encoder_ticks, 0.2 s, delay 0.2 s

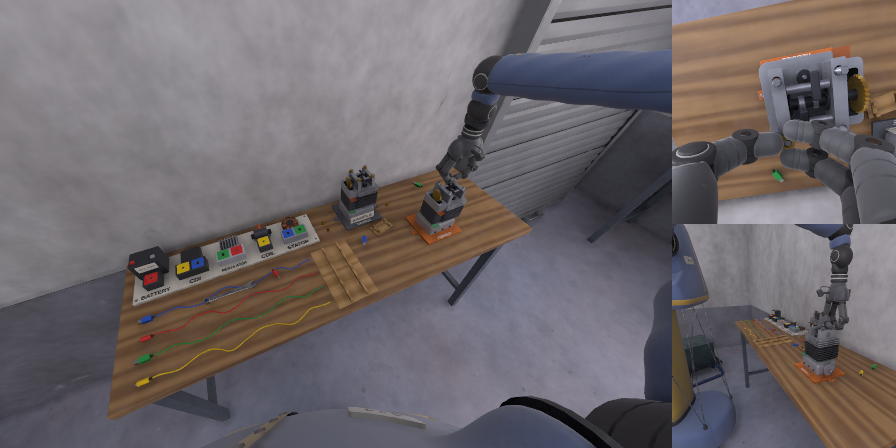R joints 104 47 -118 78 -75 13 23, 866 -496 206, -1 0 -100, -12 99 0, 0, tips 0 -12 158, 15 8 160, -15 7 159. Torso joints 760. Base. Head -4 47. Camera 137 -14 795, 67 -4 -74, -6 -100 -1
3235,2585,705,2938,1191,2192,2312,0,0,-12,158,15,8,160,-15,7,159,760,0,0,2048,2007,2588

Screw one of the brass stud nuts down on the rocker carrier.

3200,2598,774,2940,1154,2156,2813,0,0,-8,156,15,6,158,-15,6,158,760,0,0,2048,2009,2588
